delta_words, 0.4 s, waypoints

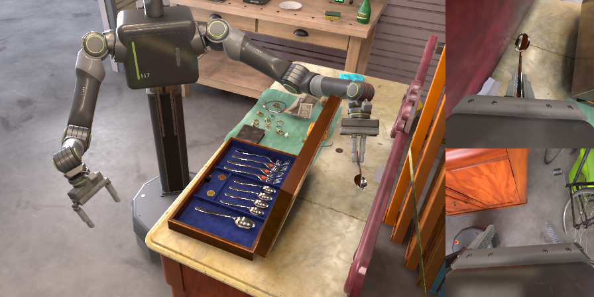R -404 992 905, 39 90 -19, -52 5 -85, 110. L 400 834 964, -8 70 -71, -98 5 17, 9. Camera 1912, -1 63 77, 100 2 0

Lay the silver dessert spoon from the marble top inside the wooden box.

R right 0 tipaway 0 L left 32 up 137 away 47 tipnear 2 ccw 17 tipright 10 close 2
